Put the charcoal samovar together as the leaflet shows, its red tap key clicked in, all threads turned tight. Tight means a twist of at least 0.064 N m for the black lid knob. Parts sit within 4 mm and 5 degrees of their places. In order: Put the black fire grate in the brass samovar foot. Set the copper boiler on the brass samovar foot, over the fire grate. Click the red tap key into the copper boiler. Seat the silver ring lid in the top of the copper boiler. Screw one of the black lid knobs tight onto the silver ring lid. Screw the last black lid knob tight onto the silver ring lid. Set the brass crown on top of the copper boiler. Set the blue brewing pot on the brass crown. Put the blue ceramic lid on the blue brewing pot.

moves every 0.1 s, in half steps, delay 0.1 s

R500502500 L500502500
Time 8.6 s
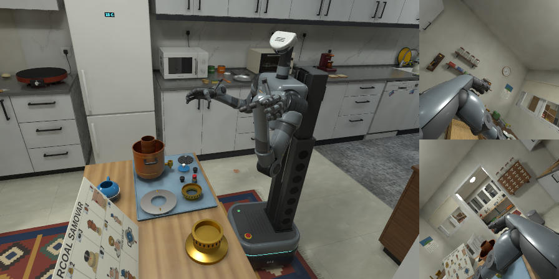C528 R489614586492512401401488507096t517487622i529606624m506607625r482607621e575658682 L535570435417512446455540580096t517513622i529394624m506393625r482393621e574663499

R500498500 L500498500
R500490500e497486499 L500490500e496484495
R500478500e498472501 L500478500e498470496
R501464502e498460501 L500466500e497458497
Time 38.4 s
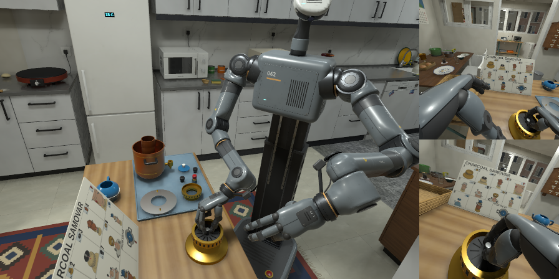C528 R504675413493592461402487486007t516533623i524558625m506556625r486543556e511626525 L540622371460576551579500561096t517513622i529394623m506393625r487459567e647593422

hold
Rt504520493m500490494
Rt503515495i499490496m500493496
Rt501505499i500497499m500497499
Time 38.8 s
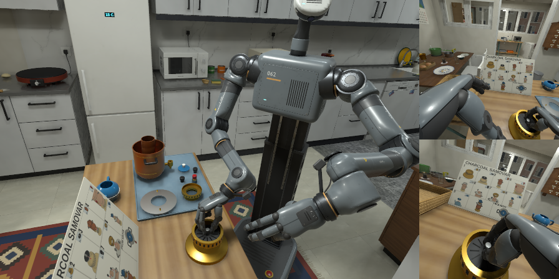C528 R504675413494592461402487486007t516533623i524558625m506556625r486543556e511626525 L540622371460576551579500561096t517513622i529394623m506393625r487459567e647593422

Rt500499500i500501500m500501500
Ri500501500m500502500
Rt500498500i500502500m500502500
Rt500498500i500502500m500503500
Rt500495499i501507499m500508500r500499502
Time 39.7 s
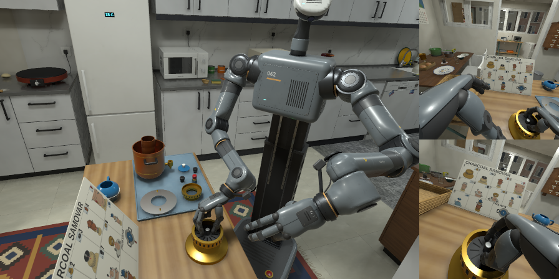C528 R504675413494592461402487486026t516525623i525568625m506567625r487542560e511626525 L540622371460576551579500561096t517513622i529394623m506393625r487459567e647593422

Rr500499505
hold
hold
R498468505t500494500i501506500m500506500
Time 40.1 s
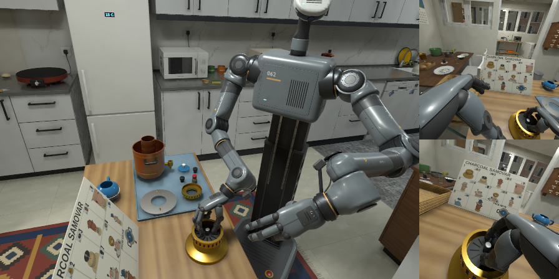C528 R504675413494592461402487486027t516525623i525568625m506568625r487540566e511626525 L540622371460576551579500561096t517513622i529394623m506393625r487459567e647593422

R493434509t500489500i501511500m500512500
R479418531499502498500t500484500i501516500m500516500e485494505
R462420558499504498500t500482500i502517500m500517500e474494525
R448428575500506500500t500482500i502518500m500518500e472496541
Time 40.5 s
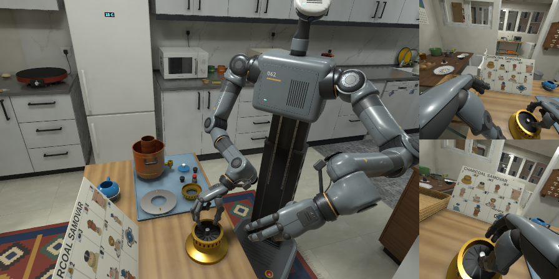C528 R502664415494592461402488486047t516515623i526579625m506579625r487541566e508626528 L540622371460576551579500561096t517513622i529394623m506393625r487459567e647593422

R441442585500506500500t500484500i501515500m500515500e475496548
R439450590499506498500e476492554
R437454591499506498500e477488558
R437458591499506498500e480486559
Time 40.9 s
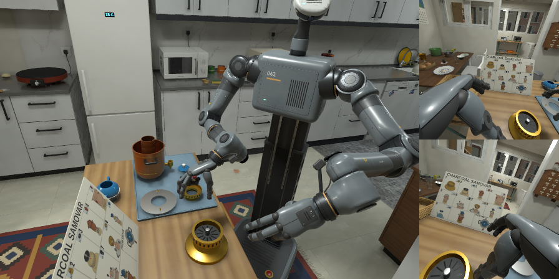C528 R490649432493592461401488490086t516495623i528599625m506598625r487541566e501625544 L540622371460576551579500561096t517513622i529394623m506393625r487459567e647593422

R436462593499508498500e483484560
R434466594500508500500e485480561
R432468595500508500500e490476563
R433470597499508498500e495472563
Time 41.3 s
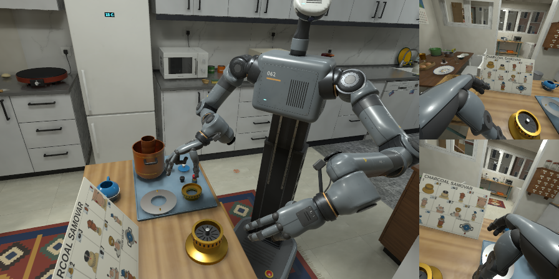C528 R477640451492592461401489495089t516494623i528599625m506599625r487541566e498620563 L540622371460576551579500561096t517513622i529394623m506393625r487459567e647593422

R432472599499508498500e498468566
R432474599500508500500e505466566
R434478599500506500500e513466560
R432482599497506499500e520466557
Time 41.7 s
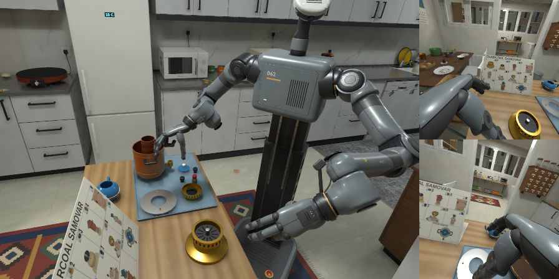C528 R463633472491591461401490499089t516494623i528599625m506599625r487541566e499611583 L540622371460576551579500561096t517513622i529394623m506393625r487459567e647593422

R431486602497508499500e524468555
R432490599500508500500
R431494602500506500500
R434502599499506498500
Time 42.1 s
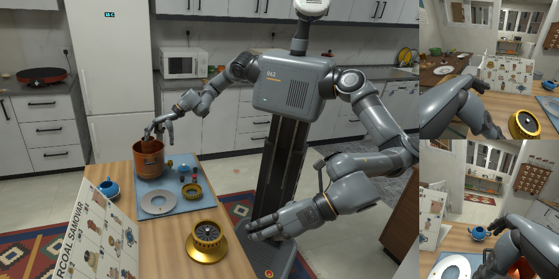C528 R449629492490591460401490504089t516494623i528599625m506599625r487541566e508602599 L540622371460576551579500561096t517513622i529394623m506393625r487459567e647593422

R437510595500506500500e525478526
R445518583500504500500e517482519
R455526568500504500500e510490509
R468528547e503498501
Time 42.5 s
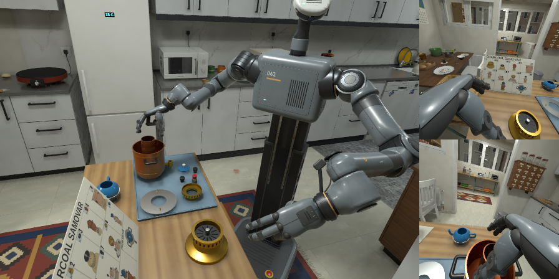C528 R436630511489591460401491507089t516494623i528599625m506599625r487541566e517597607 L540621371460576551579500561096t517513622i529394623m506393625r487459567e647593422

R480526530e499502498
R492518517
hold
hold
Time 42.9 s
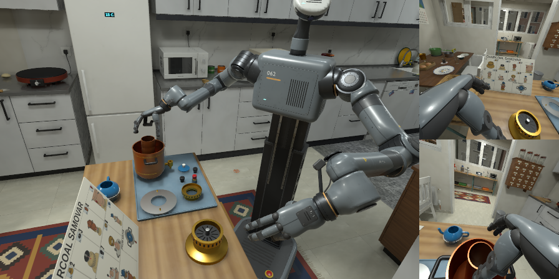C528 R431634518488591460401491508089t516494623i528599625m506599625r487541566e519596608 L540622371460576551579500561096t517513622i529394623m506393625r487459567e647593422

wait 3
R497504503
hold
R499504503
hold
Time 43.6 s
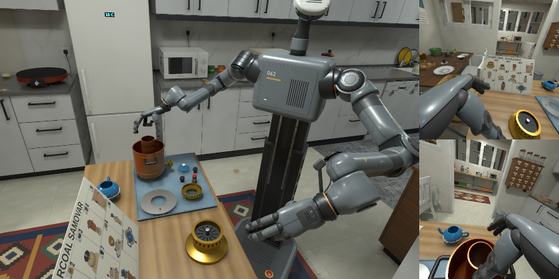C528 R431634518488591460401491508089t516494623i528599625m506599625r487541566e519596608 L540622371460576551579500561096t517513622i529394623m506393625r487459567e647593422

hold
R503514497498498501500
R505526491499498503500
R503540492
R504550494
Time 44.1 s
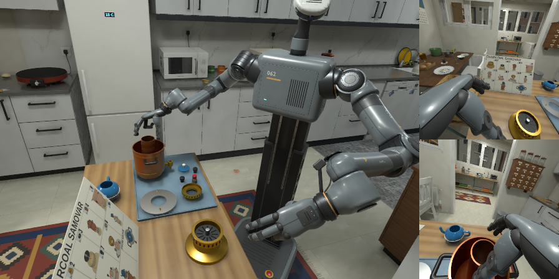C528 R432637517488591460401490508089t516494623i528599625m506599625r487541566e520598607 L540622371460576551579500561096t517513622i529394623m506393625r487459567e647593422

R503546497498498501500
R500534500
R499518503
hold
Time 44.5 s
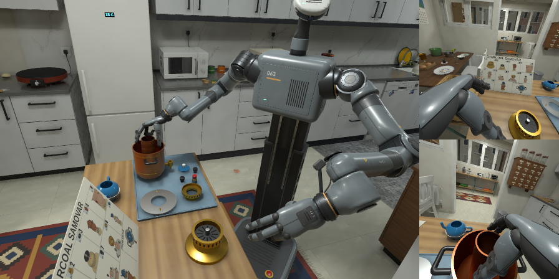C528 R432646515487590459401489507089t516494623i528599625m506599625r487541566e522602604 L540622371460576551579500561096t517513622i529394623m506393625r487459567e647593422

hold
Rt501503500i500498500m500498500
Rt501506500i500496500m500496500
Ri500496500m500496500
Rt500505500i500496500m500495500
Rt500506500i500496500m500495500
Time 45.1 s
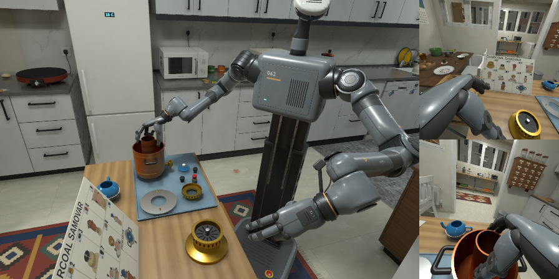C528 R432646515487590459401489507079t517499623i528595625m506595625r487541566e522602604 L540622371460576551579500561096t517513622i529394623m506393625r487459567e647593422

Rt500506500i500496500m500495500
Rt500506500i500496500m500495500
R499504503t500505500i500496500m500495500
Rt500505500i500496500m500495500
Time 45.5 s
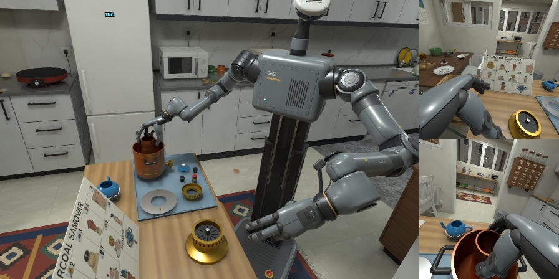C528 R432646515487590459401489507067t517506623i528590625m506589625r487541566e522602604 L540622371460576551579500561096t517513622i529394623m506393625r487459567e647593422

Rt500505500i500496500m500495500
Rt500505500i500496500m500495500
Rt500499500i500496500m500499500
Ri500496500
Rt500501500i500501500
Rt501523498i499492500m500489498r500500499
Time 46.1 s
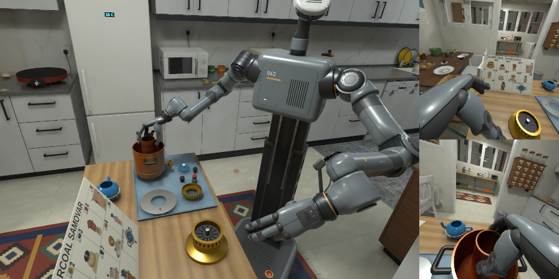C528 R432646515487590459401489507060t517508623i527585625m506585625r487541566e522602604 L540622371460576551579500561096t517513622i529394623m506393625r487459567e647593422

Rt503544490i499481498m500479495r500500497
Rt505556479i498471494m500472491
Rr500500497
Rt506555478i498470493m500470490r500500497
hold
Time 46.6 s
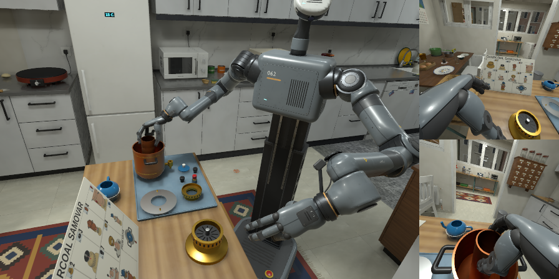C528 R432646515488590459401490507055t516512624i527583625m506584624r487541563e522602604 L540622371460576551579500561096t517513622i529394623m506393625r487459567e647593422

Rr500500497
R496498502e485502496
R491474495t507555478r500501497e474496496
R488444483e462492493
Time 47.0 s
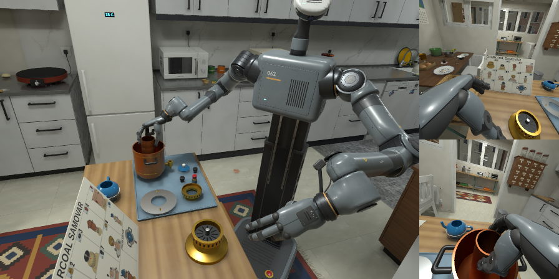C528 R432646515488591459401490507054t516512624i527583625m506583624r487541560e521602605 L540622371460576551579500561096t517513622i529394623m506393625r487459567e647593422

R495428450497500503500e446502476
R509426422i498471494m500470491r500501498e431516456
R527436403496500502500e427524442
R539448400e428524435
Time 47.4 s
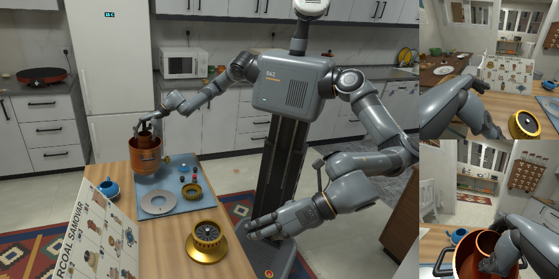C528 R431636508487590459401490508054t514512624i527583625m506584624r487542558e512602601 L540621371460577551579500561096t517513622i529394623m506393625r487459567e647593422

R548458400496500502500t511555478r500501500e429526426
R552462405e430526419
R560466406496498500500e433528407
R560468408496498500500e439528396
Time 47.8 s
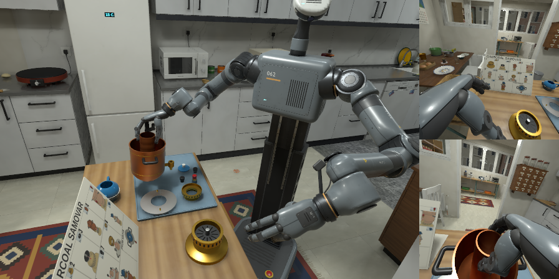C528 R441625483486589457401489508054t515512624i527583625m506583625r486543557e500607589 L540622371460576551579500561096t517513622i529394623m506393625r487459567e647593422

R565472408496500500500e446528386
R566472410496500500500e455526378
R568476411496498500500e466526373
R570478411496498500500e475524367
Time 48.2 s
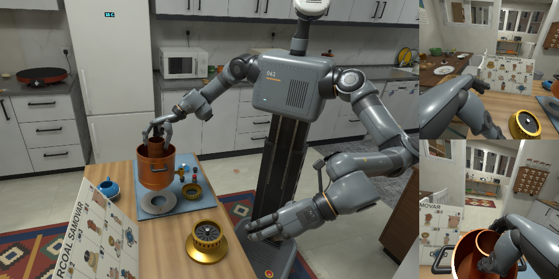C528 R453620465486588455401489509054t516512624i527583625m506583625r486543557e491612570 L540622371460576551579500561096t517513622i529394623m506393625r487459567e647593422

R573480412494498501500e487518364
R575480413e496514362
R577484416496500500500e508508363
R580486417494500501500e518504366
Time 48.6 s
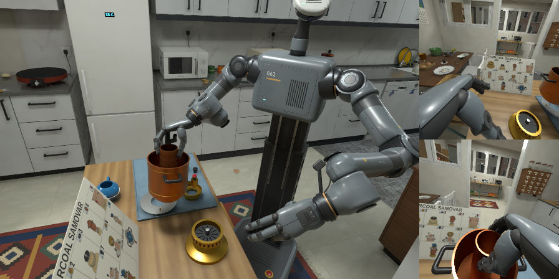C528 R468616445486587453401489509054t516512624i527583625m506583625r486543557e489616547 L540622371460576551579500561096t517513622i529394623m506393625r487459567e647593422

R581490421e525498373
R583494425496498500500e535494380
R586500432496498500500e542492392
R588510442496498500500e547492403
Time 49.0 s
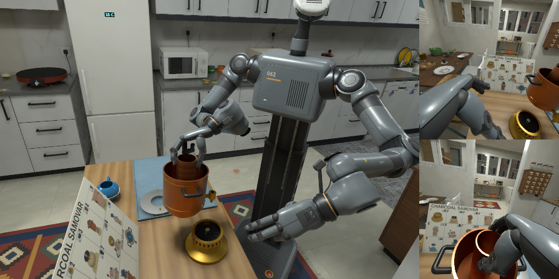C528 R487615424486586451401489509054t516512624i527583625m506583625r486543557e493617525 L540622371460576551579500561096t517513622i529394623m506393625r487459567e647593422

R579518461e544496426
R566526482496500500500e541500449
R541528499t509556477m500471491e531502471
R518526512e519502483 L497498508
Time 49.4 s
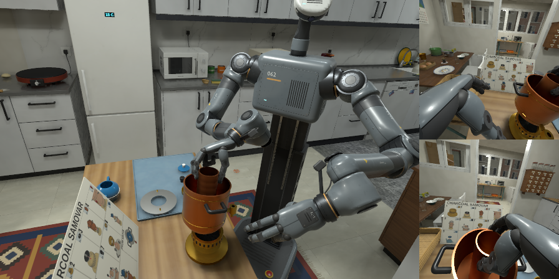C528 R504619413486585449401489509054t516512624i527583625m506583625r486543557e501618514 L540622371460576551579500561096t517513622i529394623m506393625r487459567e647593422

R504514514
hold
R500496504 L502500505
L504500505
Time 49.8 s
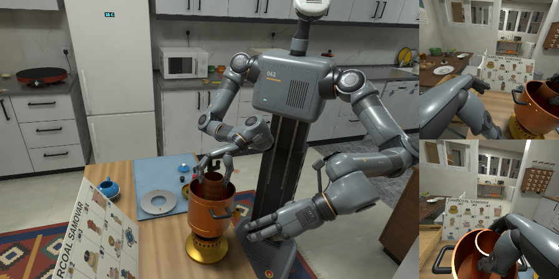C528 R506623414486585449401489510054t517512624i527583625m506583625r486543557e503619515 L540622371460576551579500561096t517513622i529394623m506393625r487459567e647593422

hold
hold
hold
hold
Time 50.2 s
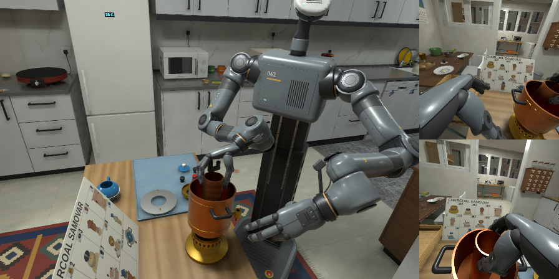C528 R507623413486585449401489510054t517512624i527583625m506583625r486543557e503619515 L540622371460576551579500561096t517513622i529394623m506393625r487459567e647593422

R498496510 L501498506
R498494512
hold
hold
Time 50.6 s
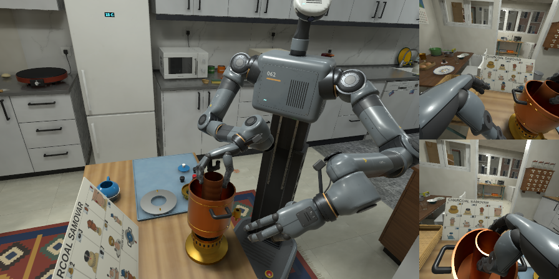C528 R506623414486585449401490509054t517512624i527583625m506583625r486543557e502619515 L540622371460576551579500561096t517513622i529394623m506393625r487459567e647593422

hold
R500502509
R500508511
R500514515
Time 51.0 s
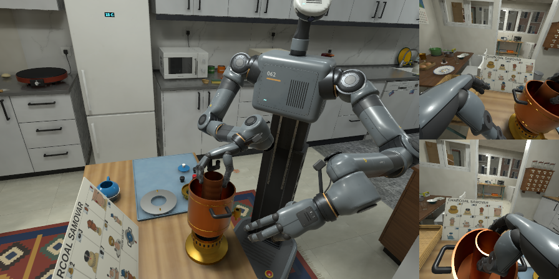C528 R506623414486585449401490509054t517512624i527583625m506583625r486543557e502619515 L540622371460576551579500561096t517513622i529394623m506393625r487459567e647593422

R499516518
R500516515
R499514513
R500508511
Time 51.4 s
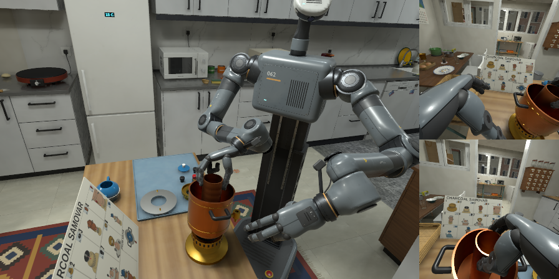C528 R506627416486585449401489510054t517512624i527583625m506583625r486543557e503621518 L540622371460576551579500561096t517513622i529394623m506393625r487459567e647593422

R500504511
R500500515
R501500517
R500500515
